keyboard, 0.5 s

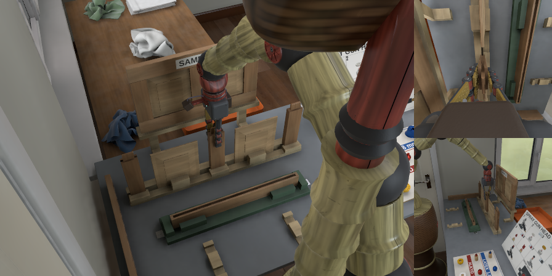R -6 879 837, 1 100 -1, 36 -1 -93, 19. Camera 1841, -3 72 69, 100 4 0

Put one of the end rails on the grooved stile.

> a1 r16 x18
